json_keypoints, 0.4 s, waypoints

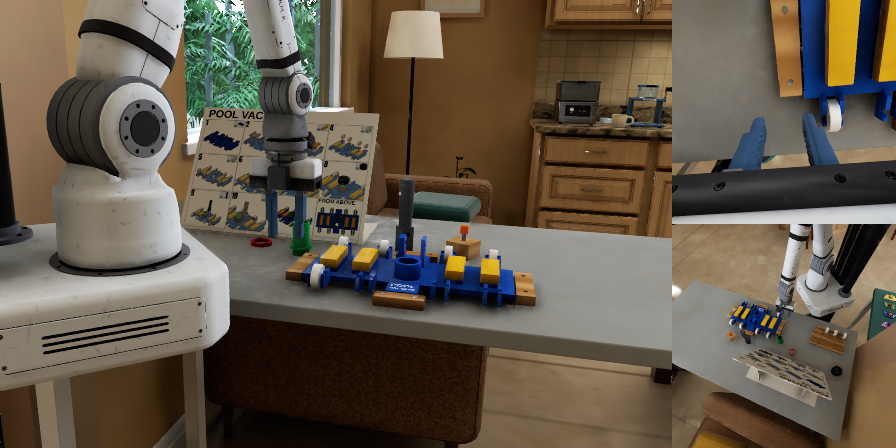R 347 137 912, 0 0 -100, 72 -69 0, 36. Base. Camera -60 -752 1169, 48 84 -24, 87 -49 2
{"arm": {"points": [346.9, 138.0, 1031.8, 326.9, 156.8, 911.7, 367.2, 118.2, 911.9]}, "base": [0.0, 0.0, 0.000]}

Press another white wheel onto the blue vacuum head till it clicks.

{"arm": {"points": [240.9, 263.2, 1040.4, 220.5, 282.6, 920.4, 260.8, 244.0, 920.3]}, "base": [0.2, 0.0, 0.000]}
